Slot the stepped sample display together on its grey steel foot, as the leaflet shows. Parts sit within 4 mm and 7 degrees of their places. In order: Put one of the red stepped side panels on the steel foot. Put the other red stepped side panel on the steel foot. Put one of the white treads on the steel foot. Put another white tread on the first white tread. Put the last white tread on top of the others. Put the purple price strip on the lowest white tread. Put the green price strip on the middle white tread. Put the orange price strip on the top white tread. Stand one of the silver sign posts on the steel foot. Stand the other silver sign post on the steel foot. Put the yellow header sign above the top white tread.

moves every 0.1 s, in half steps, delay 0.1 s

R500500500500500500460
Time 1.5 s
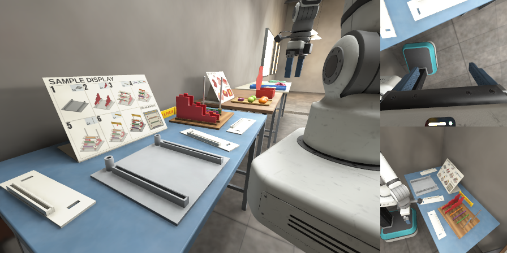C519 R605508437500600501573499568110e585403359

R487502505500498500460
R465508515500496500460
R440514527500494500460
R418518538500492500460
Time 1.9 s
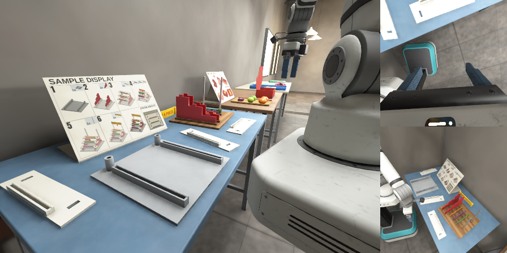C519 R600509439500600501572499570091e585403360

R403522545500492500460
R397524548500490500460
R397524548500490500460
R397524548502490501467
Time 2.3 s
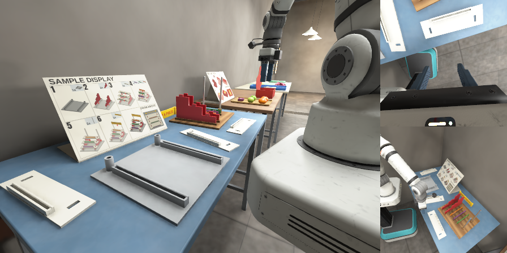C519 R579514448501600500567499574055e579406368

R395524546501490503500
R394524548501490503500
R394524548500490500500
R397524548500490500500
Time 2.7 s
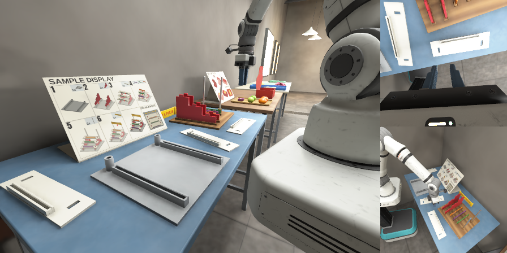C519 R557519458500600500561500579027e571411379

R397524548502490501500
R397524548502490501500
R397524548502490501500
R395524549499490502500
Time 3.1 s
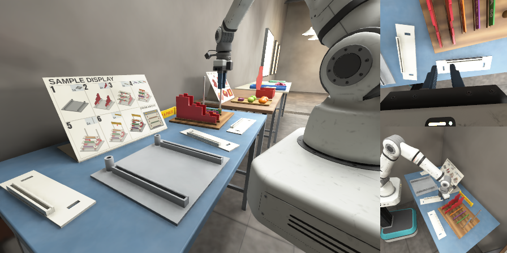C519 R534524468500600501555499584027e560420389

R397524548499490502500
R395524546502490501500
R396522545502490501500
R400522545502490501500
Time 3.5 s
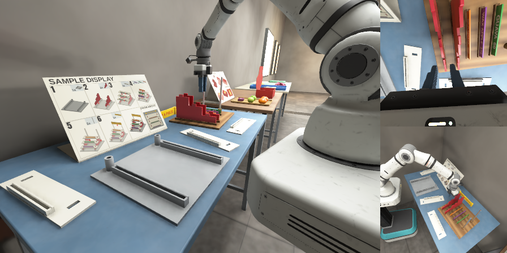C519 R511529478500600500549500587027e548433399

R416522541502492501500
R435516530502494501500
R461508517
R485502507499498502500
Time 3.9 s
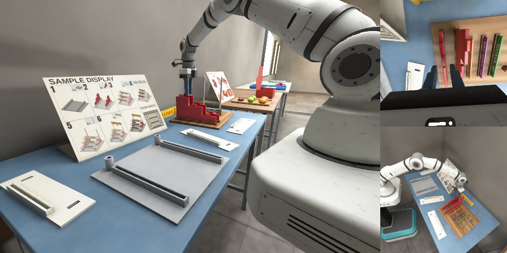C519 R496533485500600500544500590027e538448406

hold
hold
hold
hold
R500520500
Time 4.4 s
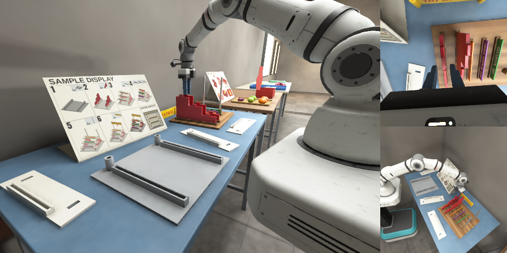C519 R494533486499600500543500590027e537450407

R500540500
R497552501
R497550501502500501491
R498544499
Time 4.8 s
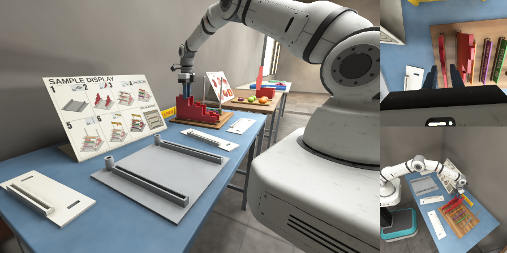C519 R494540486499600500543500590027e536453409

R500532500
R500518500
hold
hold
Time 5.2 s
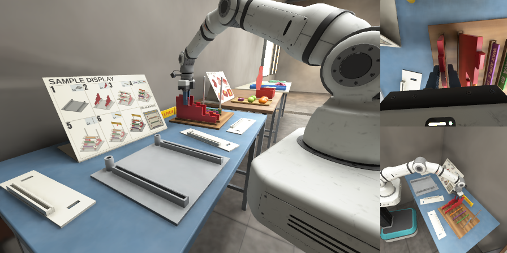C519 R493548486499600500543500590018e535456410

R500498500500500500482
R500500500
hold
hold
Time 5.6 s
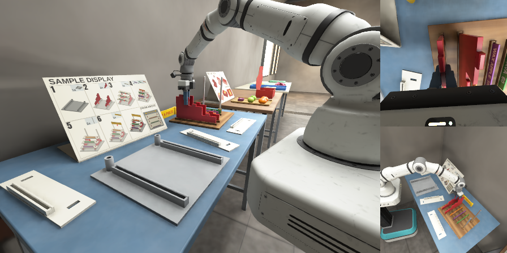C519 R493548486499600500543500590008e535456410

R501498498
R501488498
R500474500
R500458500
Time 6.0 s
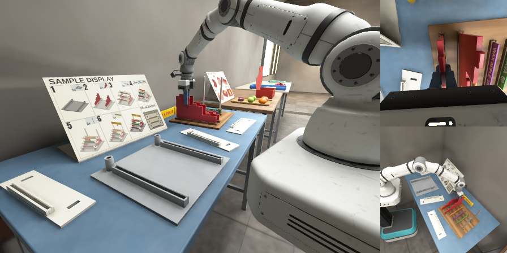C519 R493546486499600500543500590008e535455410

R501452498
R501466498
hold
hold
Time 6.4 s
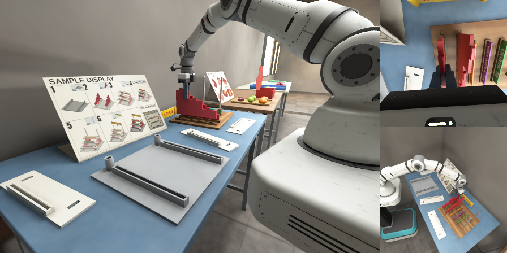C519 R494539486499600500543500590008e536452408

R494496477
R489492449
R479486418501502498500
R475484400
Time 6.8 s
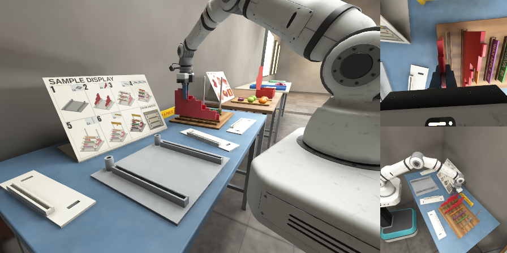C519 R492538479499600501543500590008e536447405

R471484387498502499500
R471484383
R470488382500502500500
R470490382500504500500
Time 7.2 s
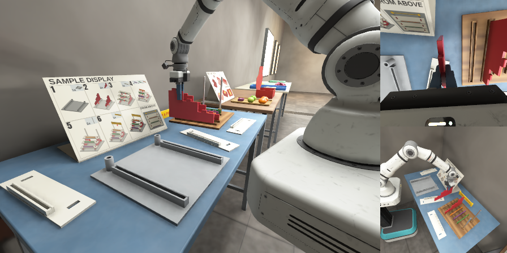C519 R486536458499600501545500589008e534433392

R470492382
R470492385497502501500
R470492385
R470492382498502499500
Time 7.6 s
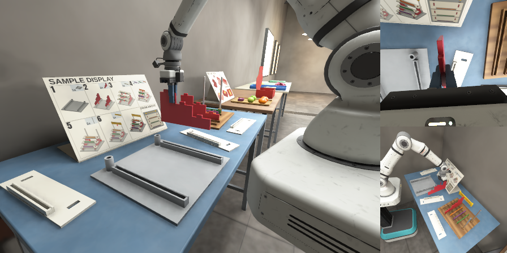C519 R480535433499600501547500588008e533423377

R470494382
R469496384498502499500
R470500385498504499500
R470504385
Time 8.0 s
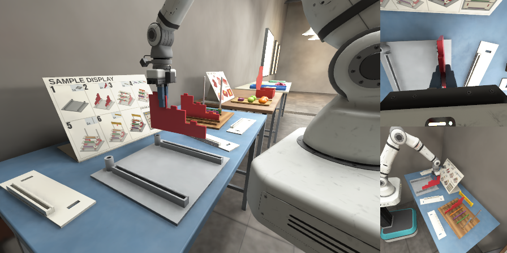C519 R473534404499600500548500587008e532417364

R469510384500502500500
R470514385
R470516385499502502500
R469516386
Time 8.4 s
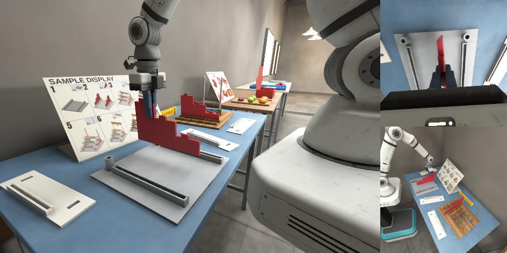C519 R467537379499600501550500587008e529414353

R468516388498502499500
R472516393498502499500
R477512414
R483508437500502500500
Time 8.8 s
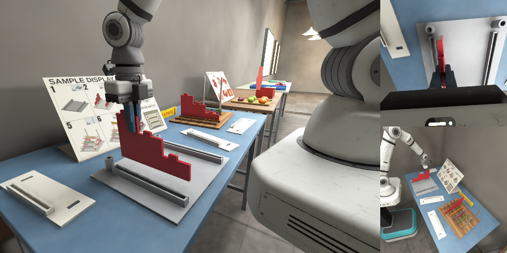C519 R461540356499600500551500586008e525415343

R491504467
hold
R500498500
hold
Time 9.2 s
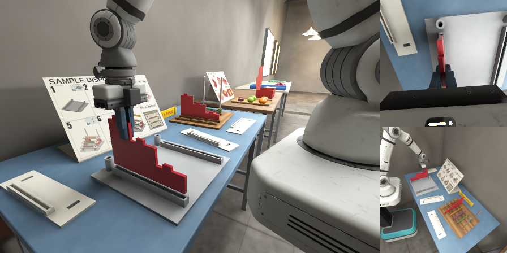C519 R459541350499600500552500585008e523416339

hold
R499504502498500499500
R499508502497500498500
R499510502497500498500
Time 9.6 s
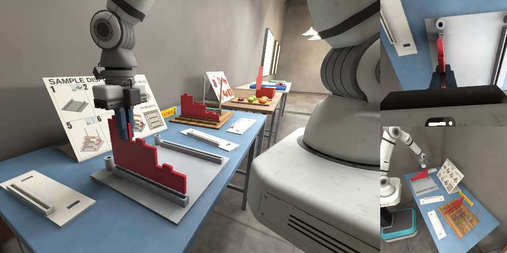C519 R459542350499600500552500585008e522416339

R499508502
R499508502498500499500
R499508502
R498506503
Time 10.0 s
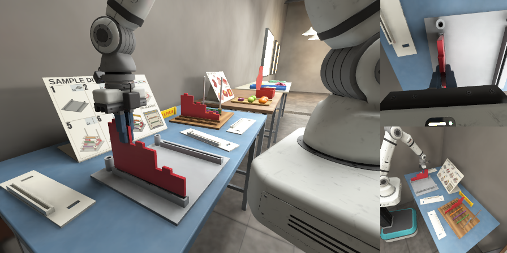C519 R458544350500600498552501585008e520417340

R496502502
R497504501
R500508500
R500510500502500501500
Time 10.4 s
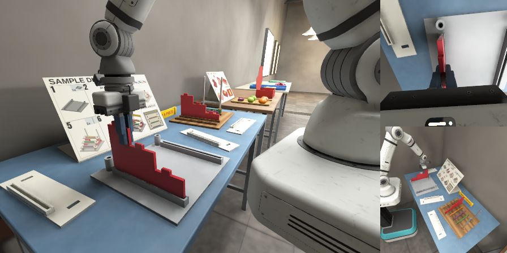C519 R458546350501600498552501585008e519418341

R503510499503500502500
R501510498
R503510499502500501500
R503510499501500503500
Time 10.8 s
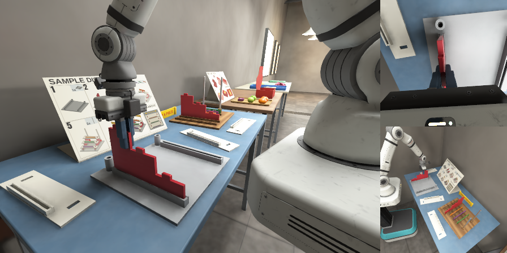C519 R458548350500600499552501585008e518419340

hold
R500502500
hold
hold
R500498500
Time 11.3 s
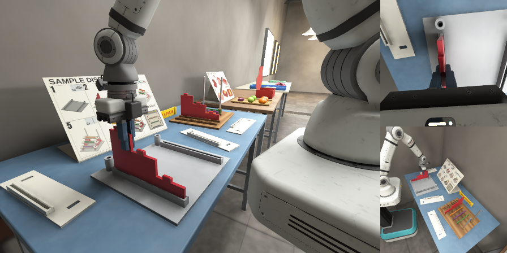C519 R459549350498600499552501585008e518419340

hold
hold
hold
R500500500500500500510
R500500500500500500509
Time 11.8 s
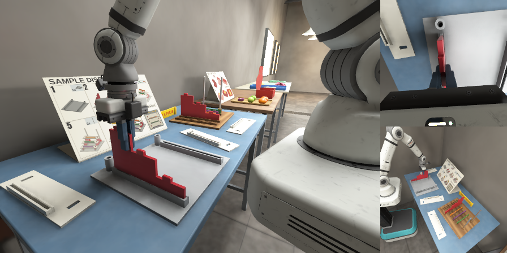C519 R459549350498600499552501585008e518419340

hold
hold
hold
hold
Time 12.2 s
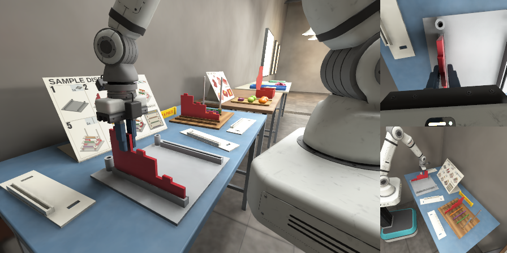C519 R459549350498600499552501585017e518419340

hold
hold
hold
hold
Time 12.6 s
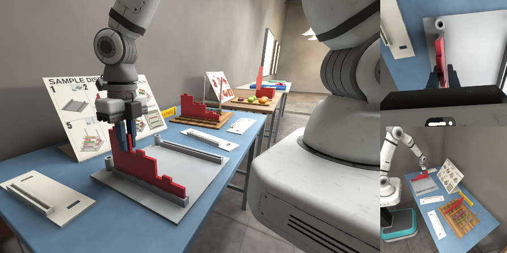C519 R459549350498600499552501585017e518419340

hold
hold
hold
R500486500
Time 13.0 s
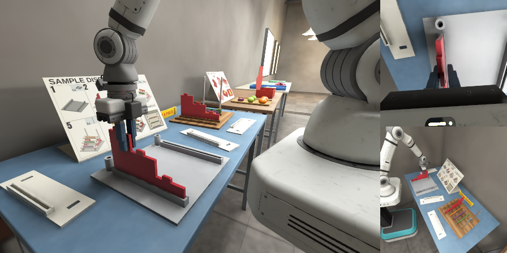C519 R459549350498600499552501585017e518419340

R500468500
R502448501
R502436504500500500510
R506430516
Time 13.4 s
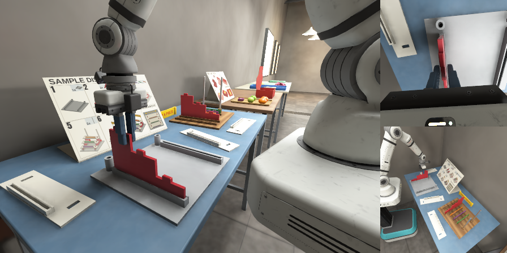C519 R459543350498600499552501585017e522416340

R511434537
R522458571501498498500
R530484601
R533498618500498500500
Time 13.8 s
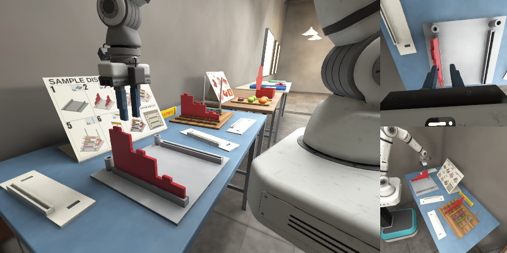C519 R460531355498600500552501585027e530411342

R533502618500498500500
R534502616500498500500
R533502618501496498500
R533502618
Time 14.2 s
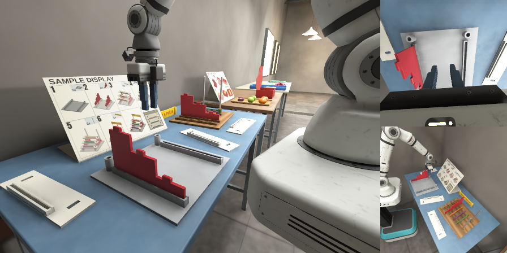C519 R467530380498600499551501586027e533412352

R533502618
R533502618502498501500
R533502618
R534502616500498500500
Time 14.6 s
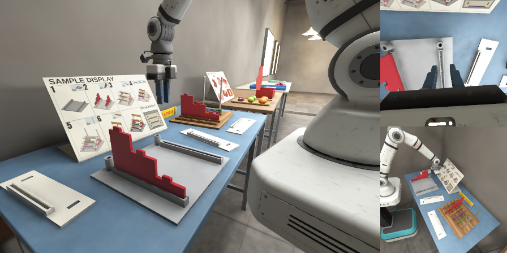C519 R475530409498600500549501587027e534415364

R534502616501498498500
R533502618501498498500
R533502618503498499500
R533502618502498501500
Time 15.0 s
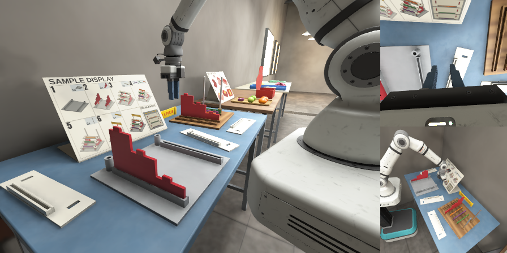C519 R482531434499600499547501588027e535421377

R534502616500498500500
R533502618501498498500
R533502618503498499500
R531502616502498501500
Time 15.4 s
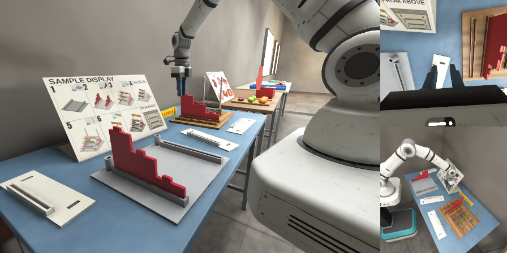C519 R488531456499600499546501589027e536431391

R534502616500498500500
R532504615500498500500
R530504608503498499500
R523508586503498499500
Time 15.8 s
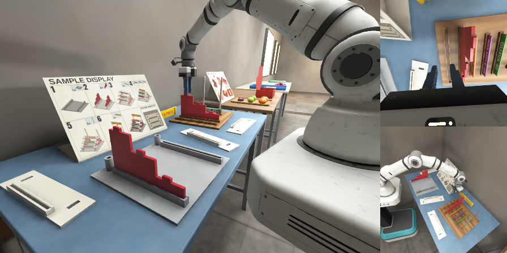C519 R496532485499600499544501590027e538447406

R517512560
R508508530
hold
hold
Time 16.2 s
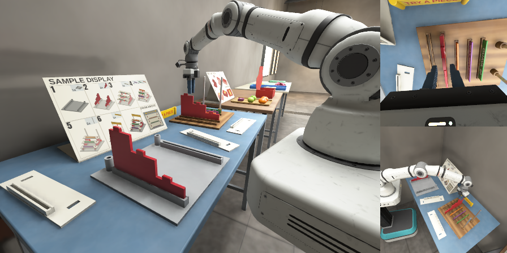C519 R500534498499600500544500590027e539462415

hold
R499520502
R500540500
R500552500
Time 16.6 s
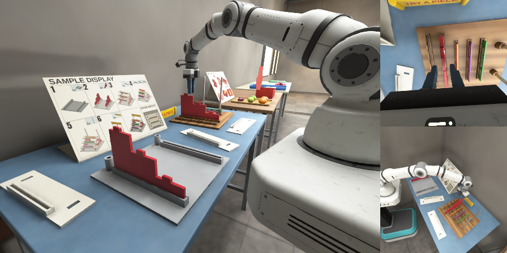C519 R500535498499600501544500590027e539462415

R500550500500498500491
R498542499
R498532499502500501500
R501518498
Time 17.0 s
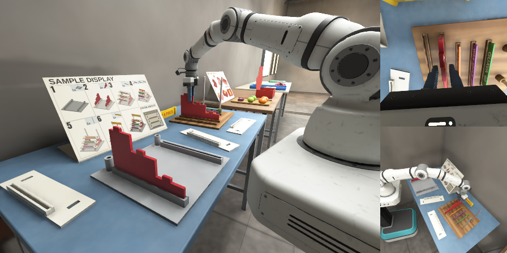C519 R499545499499600500543500590019e538466416

hold
R500498500
R500500500500500500482
R500500500
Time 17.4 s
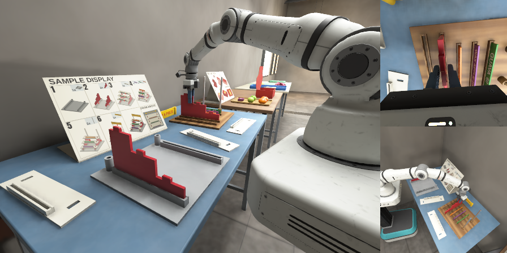C519 R500548498499600501543500590018e538466416

hold
hold
R500496500
R500486500
R500472500
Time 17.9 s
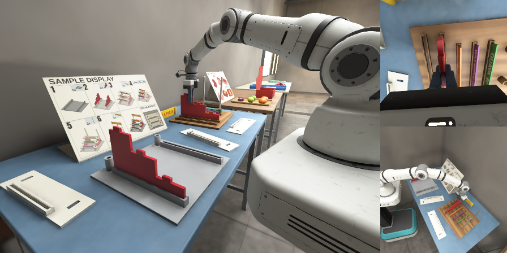C519 R499548498499600501543500590008e538467416

R501458498
R501452498
R500466500
hold
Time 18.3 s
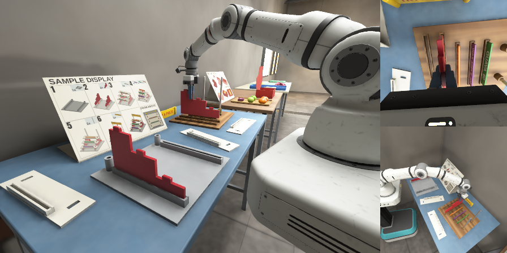C519 R499542498499600501543500590008e539463415

hold
hold
hold
R498498474
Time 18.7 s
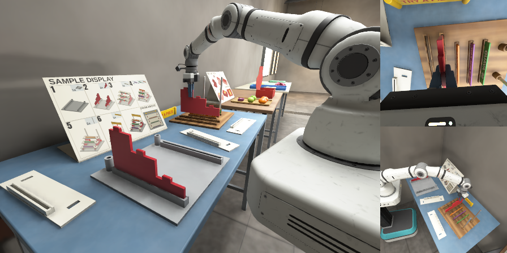C519 R499539498499600501543500590008e539463415

R494498445498502499500
R488494412
R486496393500502500500
R484498382500504500500
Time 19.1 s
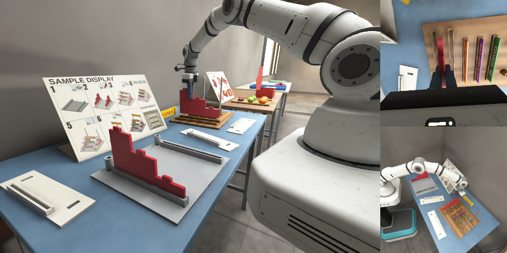C519 R498539488499600501544500590008e538451409

R485498378
R484500375498504499500
R484500375
R483500377498504499500
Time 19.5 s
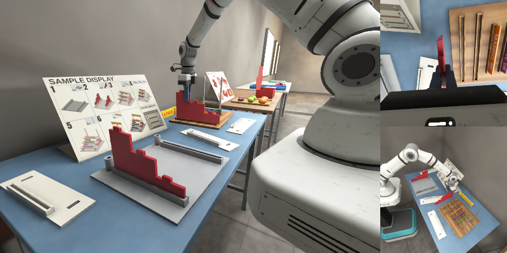C519 R495540462499600501546499589008e538433394

R485500378
R485500378498502499500
R485500378497504501500
R484500379
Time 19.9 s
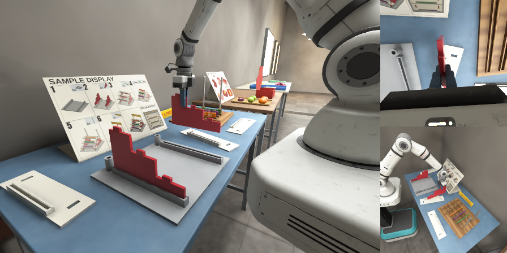C519 R491540436499600501548499588008e537422380

R484500379498504499500
R484500379
R484500387500502500500
R488502409500502500500
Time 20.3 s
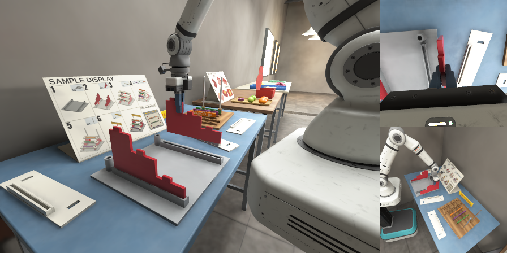C519 R488541410499600501551500586008e537415367

R492506434498502499500
R495504465
hold
hold
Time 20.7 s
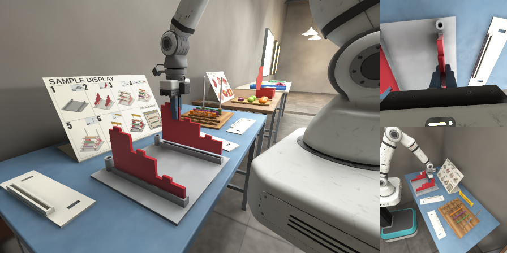C519 R486542395499600501552500585008e536413360

hold
R499500502
R500504500498500499500
R500508500498500496500
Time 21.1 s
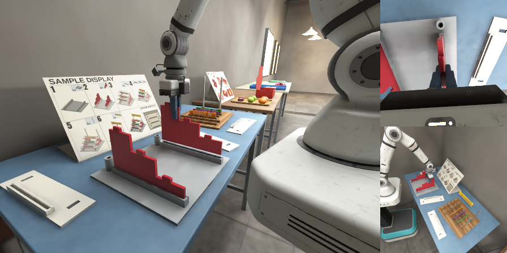C519 R486542395499600500552500585008e536413360

R498510499498500496500
R498510499
R500508500
R499504502
